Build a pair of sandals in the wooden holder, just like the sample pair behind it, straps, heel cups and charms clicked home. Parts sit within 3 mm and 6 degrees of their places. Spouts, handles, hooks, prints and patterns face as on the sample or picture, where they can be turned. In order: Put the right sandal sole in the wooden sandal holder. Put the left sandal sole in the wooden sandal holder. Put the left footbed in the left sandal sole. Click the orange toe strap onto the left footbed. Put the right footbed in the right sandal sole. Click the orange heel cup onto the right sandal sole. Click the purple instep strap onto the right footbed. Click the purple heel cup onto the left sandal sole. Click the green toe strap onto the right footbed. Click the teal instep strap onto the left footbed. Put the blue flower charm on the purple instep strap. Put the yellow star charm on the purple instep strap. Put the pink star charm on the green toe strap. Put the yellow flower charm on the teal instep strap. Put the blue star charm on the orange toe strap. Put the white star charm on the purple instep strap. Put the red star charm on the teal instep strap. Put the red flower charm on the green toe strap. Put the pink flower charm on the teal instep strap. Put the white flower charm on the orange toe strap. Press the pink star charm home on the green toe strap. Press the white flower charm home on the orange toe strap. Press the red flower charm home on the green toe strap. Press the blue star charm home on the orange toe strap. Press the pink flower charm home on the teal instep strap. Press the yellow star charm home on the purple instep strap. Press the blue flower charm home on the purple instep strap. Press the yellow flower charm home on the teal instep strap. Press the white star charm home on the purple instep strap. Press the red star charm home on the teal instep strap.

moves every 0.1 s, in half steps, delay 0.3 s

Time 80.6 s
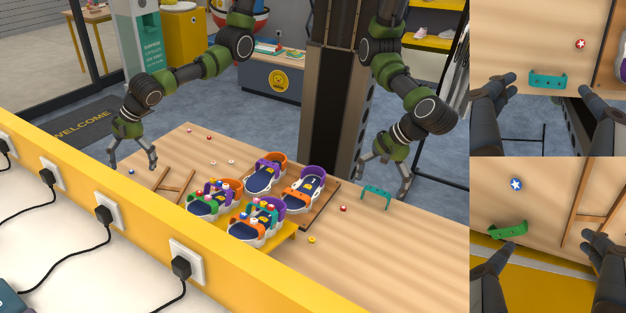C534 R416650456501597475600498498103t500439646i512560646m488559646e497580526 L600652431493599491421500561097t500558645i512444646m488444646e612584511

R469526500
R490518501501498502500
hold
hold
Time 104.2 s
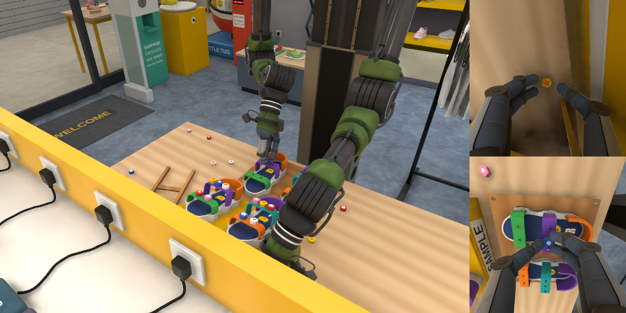C534 R524647460501600500549500587008t500486645i512512646m488511647e525608559 L523664359500600500418500442024t500521646i512480647m488480647e584592440

R501504502 Lt500495500i500506500m500506500
Lt500495500i500506500m500506500
L501500502t500495500i500506500m500506500
Lt500498499i500502499m500502499
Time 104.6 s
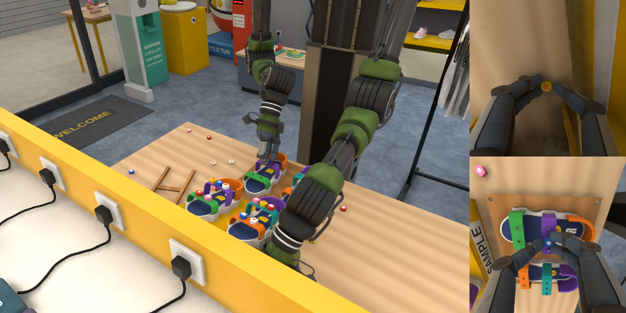C534 R524648459501600500550500587008t500486645i512512646m488511647e525608560 L523666359500600500418500442013t500516646i512486647m488485647e584592440

Lt500495498i500504498m500504498
Lt500492496i500506497m500506497
Lt500490496i500507497m500507497
Rt500506498i500495499m500494498 L501498502i500507497
R501500502t500502499i500498499m500498499 L503488503501502502500
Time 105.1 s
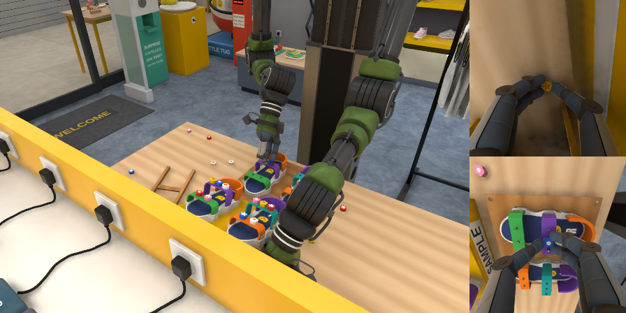C534 R524648459501600500550500587008t500486645i512512646m488511647e525608559 L523666359500600500418500442009t500514646i512488647m488488647e584592440

R501498502t500499500i500501500m500501500 L505478503499504502500
Rt500498500i500502500m500502500 L514468506494516508500
Rt500497500i500503500m500503500 L524462510489528513500
Rt500496500i500504500m500504500 L536454517483544519500
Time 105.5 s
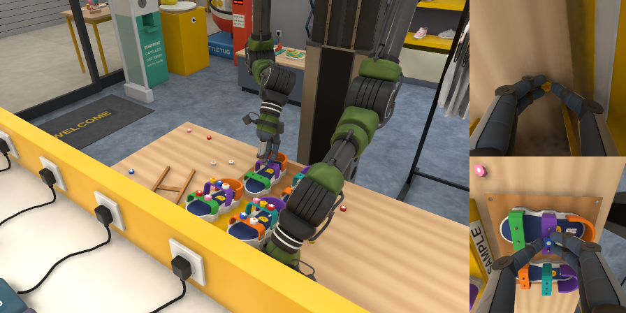C534 R524648459501600500550499587009t500486645i512512647m488511647e525608559 L523665359500600500418500443008t500513645i512489647m488488647e585592440

R501496504t500490500i500511500m500514500 L544446523475556524500
R501492502t500492500i500509500m500511500 L550440530468572526500
R499488502500502500500 L550436538459584524500
R497482505500504500500m500502500 L546436545452590520500
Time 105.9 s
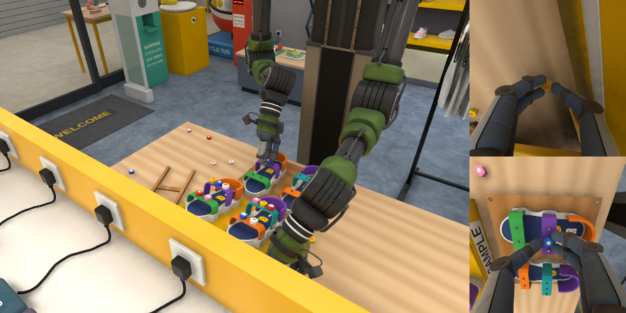C534 R524648459501600500550499587016t500482645i512516647m488515647e525608560 L527658361490599493409489460008t500513645i512489647m488488647e593599448

R491478513500510500500 L538440554447592513500
R477478529500522500500 L528446561443592506500
R460480549500538500500 L520452565441592498500
R442482568500556500500 L513458569438590493500
